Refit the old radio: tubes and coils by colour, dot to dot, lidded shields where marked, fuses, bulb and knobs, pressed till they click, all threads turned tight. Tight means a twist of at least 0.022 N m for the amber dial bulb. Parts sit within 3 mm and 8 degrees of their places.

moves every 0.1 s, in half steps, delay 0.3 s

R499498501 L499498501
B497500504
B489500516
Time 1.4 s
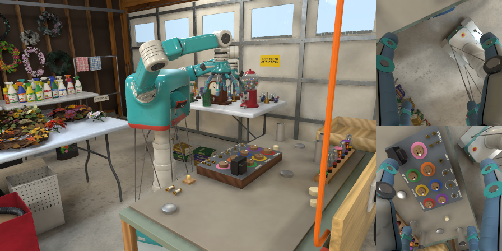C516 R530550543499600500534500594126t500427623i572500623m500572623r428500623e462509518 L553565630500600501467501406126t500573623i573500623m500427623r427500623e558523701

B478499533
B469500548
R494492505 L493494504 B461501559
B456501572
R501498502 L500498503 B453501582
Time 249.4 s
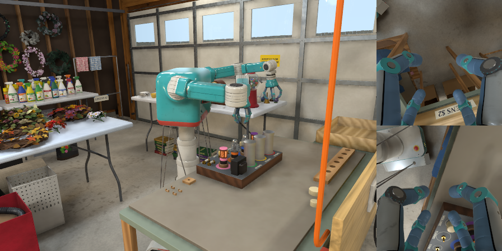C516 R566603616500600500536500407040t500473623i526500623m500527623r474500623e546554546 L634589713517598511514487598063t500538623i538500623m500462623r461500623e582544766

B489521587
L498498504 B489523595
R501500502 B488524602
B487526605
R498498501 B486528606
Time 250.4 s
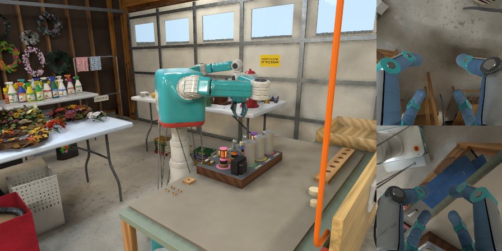C516 R567602651500600500574500433040t500473623i526500623m500527623r474500623e581554580 L584588769510598517468487594063t500538623i538500623m500462623r461500623e514544793

B484542611
B484544609
B484547607
B485550604
B485552600
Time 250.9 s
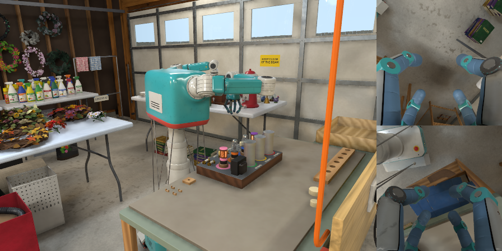C516 R561602674500600500591500459040t500473623i526500623m500527623r474500623e595554610 L541588791504598519441487579063t500538623i538500623m500462623r461500623e467544793

B485554594
B486557589
B487559585
B488561576
L503498499 B489563567
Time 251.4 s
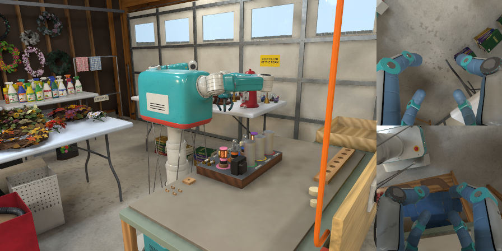C516 R550602692500600500599500485040t500473623i526500623m500527623r474500623e601554640 L499589800499598520422487561063t500538623i538500623m500462623r461500623e428544781

B490565565
L498496499 B493566560
B496568553
R501498498 L502498501500502500500 B500569547
L501498498 B503569540
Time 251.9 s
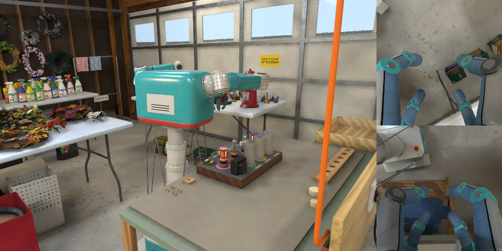C516 R541603701500600500600500503040t500473623i526500623m500527623r474500623e600554660 L471588798495598519412487545063t500538623i538500623m500462623r461500623e405544767

B505571513
R502498501 L506500502 B501573478
B488573475
B473568509
B464566517
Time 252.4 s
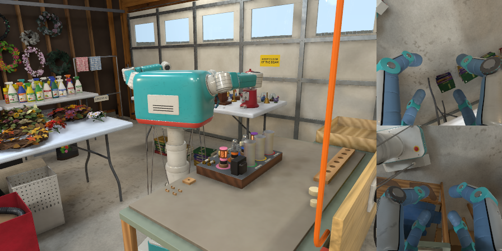C516 R532602710501600500599499517040t500473623i526500623m500527623r474500623e597554676 L449589796493598518407487533063t500538623i538500623m500462623r461500623e389544756

R496496500 B457565510
B450564504
B444563501
B438561502
B435559500
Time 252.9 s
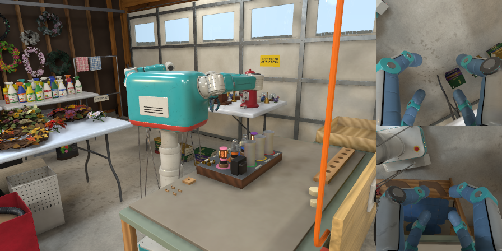C516 R529602688500600500600500506040t500473623i526500623m500527623r474500623e590554648 L458589783495598519411487544063t500538623i538500623m500462623r461500623e392544750

L502498496 B434557499
R501498498 B434555498
B437553500
B441551501
B446549502
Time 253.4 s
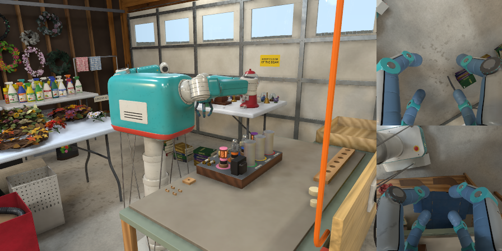C516 R514602653500600500600500498040t500473623i526500623m500527623r474500623e570554608 L450589754496598519415487551063t500538623i538500623m500462623r461500623e381544726

B453548504
B462546507
B472545510
B482545513
B492544517
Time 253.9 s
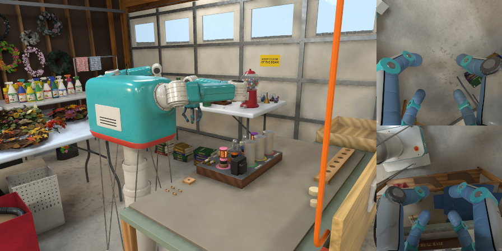C516 R496602622500600500600500491040t500473623i526500623m500527623r474500623e550554574 L440589727498598520419487557063t500538623i538500623m500462623r461500623e370544705

hold
hold
hold
hold
hold
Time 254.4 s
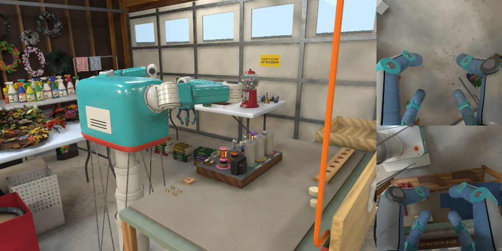C516 R490602616500600500600500492040t500473623i526500623m500527623r474500623e544554568 L432588720498598520418487556063t500538623i538500623m500462623r461500623e362544697

L497494497
hold
hold
hold
B500500500
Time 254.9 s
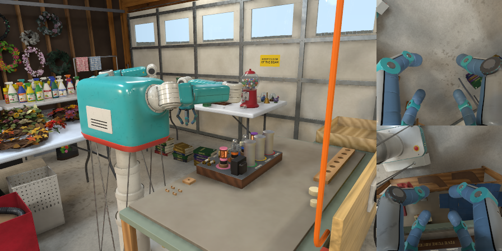C516 R490602616500600500600500491040t500473623i526500623m500527623r474500623e544554568 L433589721498598520418487556063t500538623i538500623m500462623r461500623e363544698

E488497
L498496499 E462490
R503498497500502500500 L507498498500502500500 E434482
L509498498 E417478
L501496496 E422479
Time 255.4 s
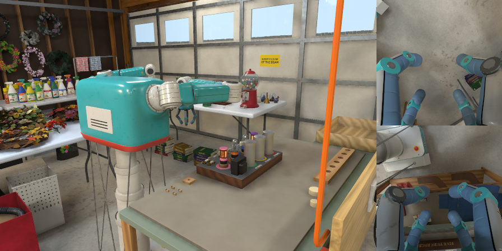C516 R489602617500600500600500493040t500473623i526500623m500527623r474500623e543554569 L430588721497598520417487555063t500538623i538500623m500462623r461500623e361544697

L494496497 E447486
R498496502 L492498500
R498498504500498500500 L494498500500498500500
hold
hold
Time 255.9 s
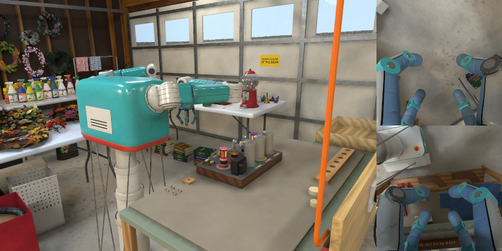C516 R490602616500600500600500491040t500473623i526500623m500527623r474500623e544554568 L433588721498598520419487556063t500538623i538500623m500462623r461500623e363544698

hold
R500498498
R500494498t500496500i505500500m500504500r495500500
R505482493500502500500t500489500i511500500m500510500r489500500
R515468485500508500500
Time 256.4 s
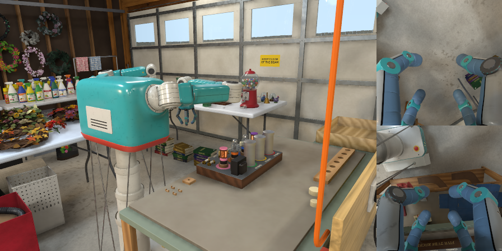C516 R490602616500600500600500492040t500473623i526500623m500527623r474500623e543554568 L433588721498598520418487556063t500538623i538500623m500462623r461500623e363544698

R541462464500518500500t500494500
R569464444500528500500
R588474426500536500500
R593484422500540500500
R586490428500538500500
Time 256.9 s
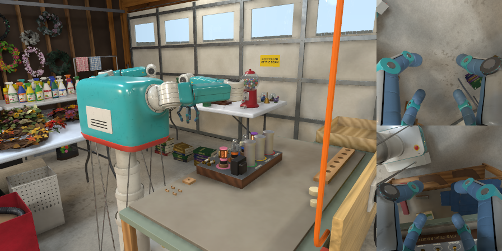C516 R494597613500600500599500485059t500463623i536500623m500536623r464500624e546551563 L433589721498598520418487556063t500538623i538500623m500462623r461500623e363544698

R575494437500532500500
R566496446500526500500
R562496446500526500500
R571496436500530500500
R583496420500536498500
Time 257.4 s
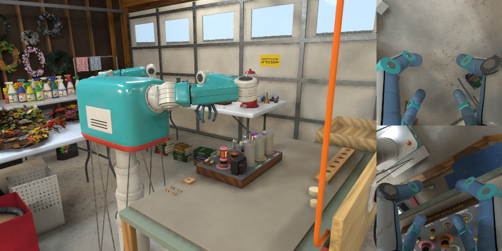C516 R517593594500600500589500454061t500463623i537500623m500537623r463500624e553546532 L433588721498598520418487556063t500538623i538500623m500462623r461500623e363544698

R588496410500538498500
R588496406500536500500
R586496406500536500500
R582496402500536500500
R579498399500534500500
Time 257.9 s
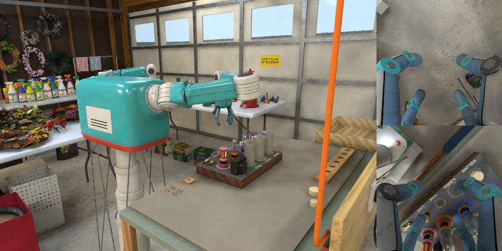C516 R538593576500600500571500430061t500463623i537500623m500537623r463500624e548538504 L433588721498598520418487556063t500538623i538500623m500462623r461500623e363544698

R577496399500532500500
R575496397500532500500
R573498395500530500500 L500498500
R571498393500530500500e468480479
R571498391500530500500
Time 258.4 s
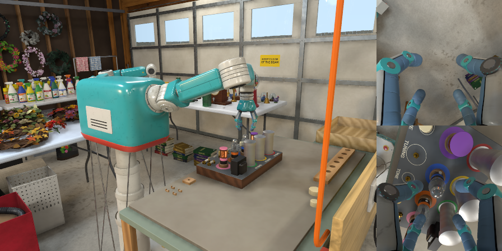C516 R561593549500600500545500411061t500463623i537500623m500537623r463500624e532524484 L433588721498598520418487556063t500538623i538500623m500462623r461500623e363544698

R569498392500530500500
R569500392500528500500
R569506392500528498500
R569514392500528498500
R565526394500528500500
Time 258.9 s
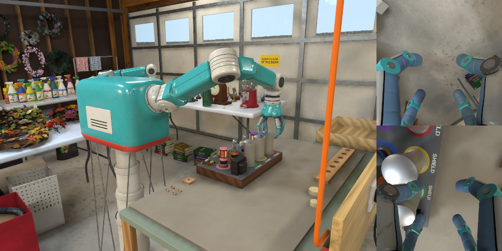C516 R580593520499600500518501402061t500463623i537500623m500537623r463500624e524518479 L433589721498598520418487556063t500538623i538500623m500462623r461500623e363545698

R563538398500528500500
R560558408498526500500
R553576421498522500500
R537592443500516498500
R523596464500510498500
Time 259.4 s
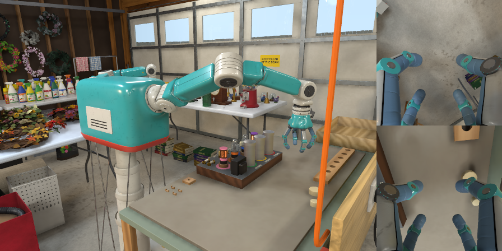C516 R598599492500600501492501400061t500463623i537500623m500537623r463500624e529524481 L433589721498598520418487556063t500538623i538500623m500462623r461500623e363545698

R511576483
R503552494
R500524498
hold
hold
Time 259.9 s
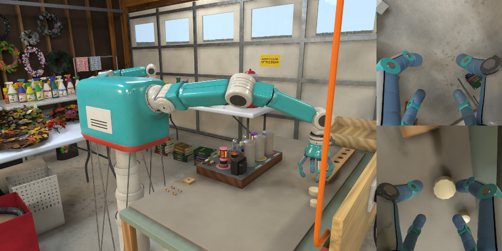C516 R607622478499600500479500402061t500463623i537500623m500537623r463500624e540541487 L433589721498598520418487556063t500538623i538500623m500462623r461500623e363545698

hold
hold
hold
R501504494t500505500i495500500m500495500r506500500
R501512488
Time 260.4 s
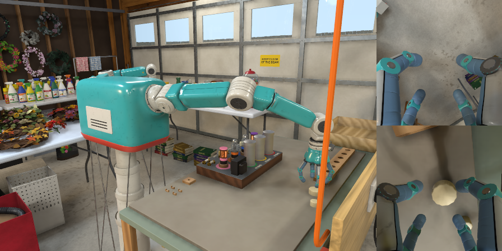C516 R607625478500600500479500402061t500463623i537500623m500537623r463500624e540543487 L433589721498598520418487556063t500538623i538500623m500462623r461500623e363545698

R501526488t500505500i495500500r506500500
R501532492t500505500i495500500m500496500r506500500
R502530496t500505500i495500500m500496500r506500500
R500522498t500505500i495500500m500496500r506500500
Rt500505500i495500500m500496500r506500500
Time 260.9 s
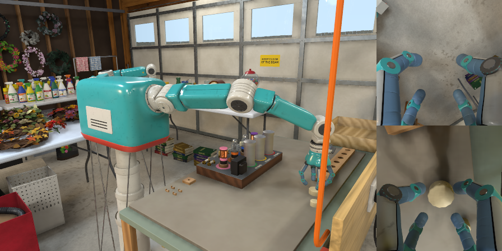C516 R607628477500600500479500402052t500468623i533500623m500533623r468500624e541546488 L433589721498598520418487556063t500538623i538500623m500462623r461500623e363545698

R498500500t500505500i495500500m500496500r506500499
Rt500505500i499500500m500496500r501500499
Rt500506498i489500496m500491497r511500496
Rt500521489i469500483m500470485r531500483
Rt500532478i455500466m500457468r544500465
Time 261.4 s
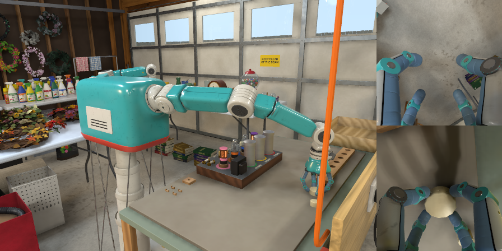C516 R607633476500600500479500402040t500475623i527500624m500528623r475500624e542550489 L433589721498598520418487556063t500538623i538500623m500462623r461500623e363545698

R500494498t500534474i453500459m500454461r546500458
R500480498t500533476r545500460
R498458502t500532477m500454461r544500461
R489428513t500531477
R480404526
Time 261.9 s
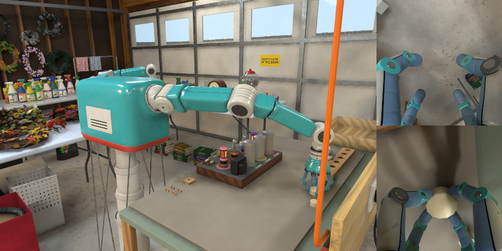C516 R607633476500600500479500402034t500479622i526500623m500527622r478500622e542550489 L433589721498598520418487556063t500538623i538500623m500462623r461500623e363545698

R466398547
R454406566
R445420581
R438432592
R434446598e462462481
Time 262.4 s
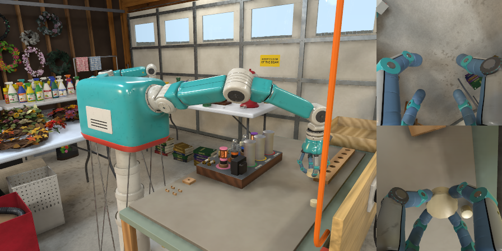C516 R603614482500600500479500402034t500479621i526500623m500527622r479500622e536533484 L433589721498598520418487556063t500538623i538500623m500462623r461500623e363545698

R433454602
R431462604i453501459m501454460r544501462
R431468602
R431470604500500502500
R431472606t500531478i453501459m501454460r544501462
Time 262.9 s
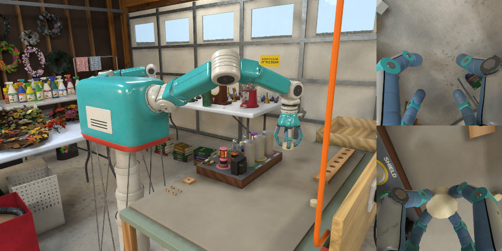C516 R588597507501600500480500402034t500479621i526500623m500527622r479500622e525519479 L432589721498598520418487556063t500538623i538500623m500462623r461500623e363545698

R429478607i453501459m501454460r544501462
R429484607i453501459m501454460r544501462
R431496606i453501459m501454460r544501462
R433510606500500500500i453501459m501454460r544502462
R436534600i453502459m501454460r544502462
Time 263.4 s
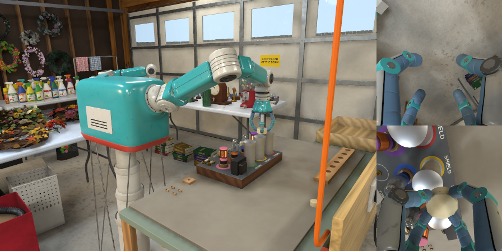C516 R569590536500600500480500402034t500479621i526500623m500527622r479500622e526519480 L433589721498598520418487556063t500538623i538500623m500462623r461500623e363545698

R443556587i453502459m501454460r544502462e562566561
R459580562i453502459m501454460r544502462e547558552
R475590538i453502459m501454460r544502462
R487578515i453502458m501454459r544502462
R496552502i453502458m502454459r544502462
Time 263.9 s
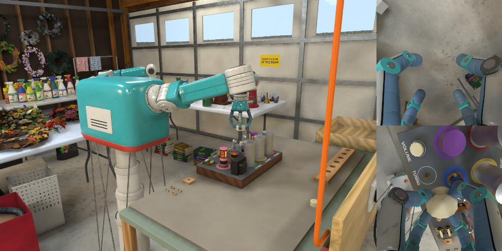C516 R552597563500600500480500402034t500479621i526500623m500527622r479500622e541533492 L433589721498598520418487556063t500538623i538500623m500462623r461500623e363544698

R500524498i453502458m502454459r544502462
R500506498i453502458m502454459r544502462
Ri453502458m502454459r544502462
Ri453502458m502454459r543502462
R498498498i453502458m502453459r543502463
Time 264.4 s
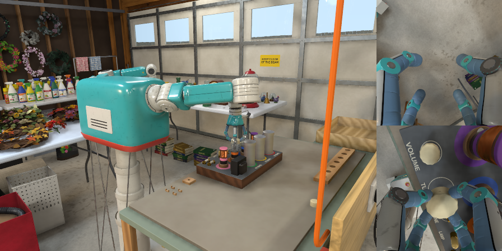C516 R549614568500600500480500402034t500479621i526500622m500526622r479500622e546542498 L432589721498598520418487556063t500538623i538500623m500462623r461500623e363544698

R498506498i453502458m502453459r543502463
R496514496i453502458m502453459r543502463
R496518496i453502458m502453459r543502463
R498516498t500530479i453502458m502453458r543502463
R500516500i453502457m502453458r543502463
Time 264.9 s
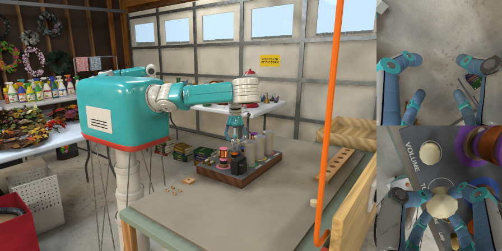C516 R548615568500600500480500402034t500479621i526500622m500526622r478500622e546543498 L432589721498598520418487556063t500538623i538500623m500462623r461500623e363544698

R500514500i453502457m502453458r543503463
Ri453502457m502454458r543503463
Ri453502457m502453458r543503463
Ri453502457m502453458r543503463
Ri453502457m502454458r543503463
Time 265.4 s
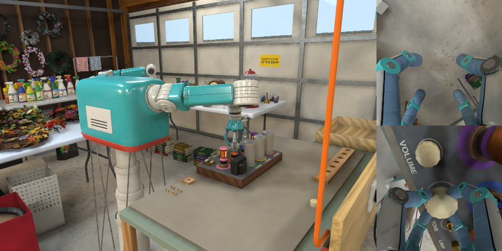C516 R548620568500600500480500402034t500479621i526500622m500526622r478500622e546545498 L433589721498598520418487556063t500538623i538500623m500462623r461500623e363544698

R500500500i453502457m502454458r543503463
R500508500i453502457m502454458r543503464
R500516500i453502457m502454459r543503464
R500520500i453502457m502454459r543503464
R500526498i454503460m502454460r543503464
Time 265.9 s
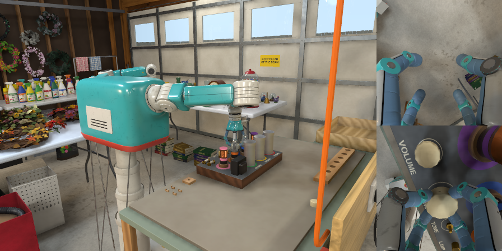C516 R548620568500600500480500402034t500479621i526500622m500526622r478500622e546545498 L432589721498598520418487556063t500538623i538500623m500462623r461500623e363544698

R500532498t500532476i454500461m500454463r544500460
R500526500
R500516500t500530478i455500464m500455465r543500462
R500506498
R500496498
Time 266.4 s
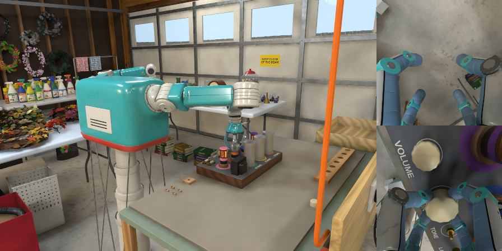C516 R548623568501600500480500402032t500480621i525500621m500525621r479500621e547547499 L432588721498598520418487556063t500538623i538500623m500462623r461500623e363544698

R498488498
R498488498
hold
hold
Rt500525484i462500475m500462475r536500473
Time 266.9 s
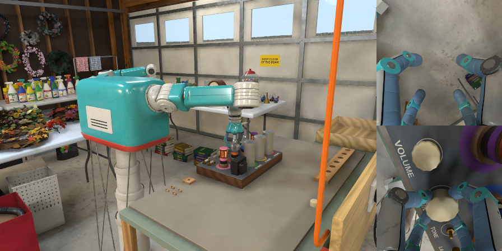C516 R548623568500600500480500402032t500480621i525500621m500526622r480500621e547547499 L433589721497598520418487556063t500538623i538500623m500462623r461500623e363544698

R500490500t500509496i485500495m500485495r515500494
Rt500499500i500500501m500500501r500500501
R500492498t500498500i501500500m500501500r499500500
Rt500498500i502500500m500502499r498500499
R498492498t500497500i503500500m500502499r497500499
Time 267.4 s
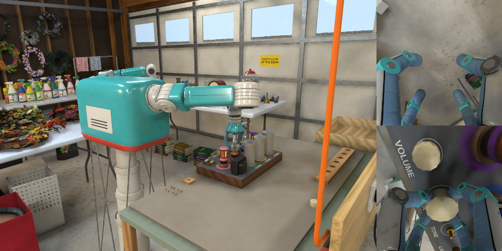C516 R548623568500600500480500402033t500479621i525500622m500526622r479500622e547547499 L433588721498598520418487556063t500538623i538500623m500462623r461500623e363544698

R498474498t500491500i507500500m500506499r490500499
R498450498t500491501i507500500m500507500r489500500
R501420492i504500500m500504500r492500500
R506396479t500497501m500501500r497500500
R516390456m500499501
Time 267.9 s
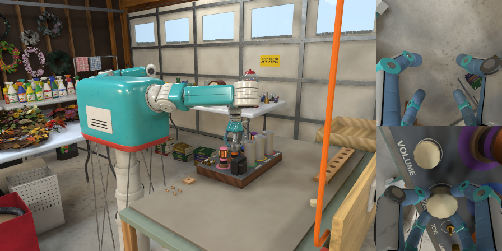C516 R548620568500600500480500402044t500473622i530500623m500531622r473500623e546545498 L433589721498598520418487556063t500538623i538500623m500462623r461500623e363544698

R526398431
R540424406
R549454389t500499500
R554484381r500500501e426442452
R554504381
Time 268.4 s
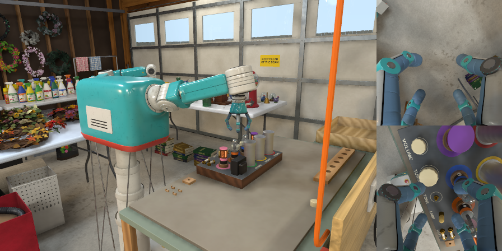C516 R552595559500600500480500402055t500467623i534500623m500535623r466500623e538530489 L433589721498598520418487556063t500538623i538500623m500462623r461500623e363544698

R556518381
R554528379
R554532381
R554534381
R554536383
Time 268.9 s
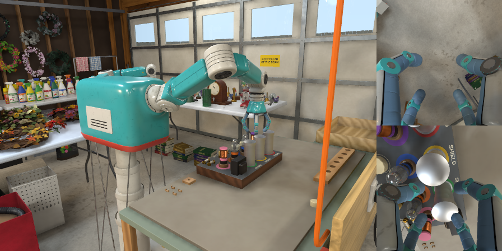C516 R565591532500600500479500402055t500466623i534500623m500534623r465500623e520515477 L432589721498598520418487556063t500538623i538500623m500462623r461500623e363544698

R554536383
R554538383500500500500
R554542385
R552546387500500498500
R551552389
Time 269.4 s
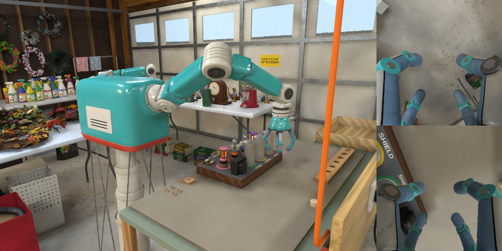C516 R581601496500600500479500402055t500466623i534500623m500534623r466500624e519515476 L432589721498598520418487556063t500538623i538500623m500462623r461500623e363544698

R547560398
R541564414
R527556443
R512544473
R503524490
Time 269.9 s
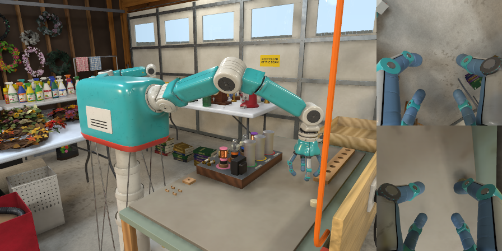C516 R594615466500600500479500402055t500466623i534500623m500534623r466500624e531528480 L432589721498598520418487556063t500538623i538500623m500462623r461500623e363544698

hold
hold
hold
hold
R500500498t500504501i497500501m500495500r505500500
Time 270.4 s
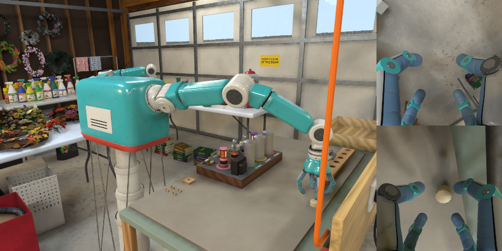C516 R598625459500600500479500402055t500466623i534500623m500534623r466500624e537540484 L432589721498598520418487556063t500538623i538500623m500462623r461500623e363544698

R499502494i496500501m500494500r506500500
R499508492t500505500i496500500r506500499
R499514490t500506500i495500500m500494500r506500500
R499520492t500506500i494500500m500494500r506500500
R499520494t500506500m500494500r505500500
